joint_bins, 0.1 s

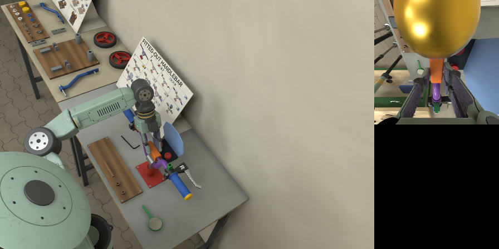R joints -95 106 73 98 49 99 -103, 583 236 199, 1 -38 -93, 100 1 1, 28. Torso joints 600. Base. Camera 168 -351 1263, 44 45 -78, 82 -56 14

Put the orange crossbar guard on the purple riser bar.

128 128 128 128 128 128 128 82 128 128 128 128
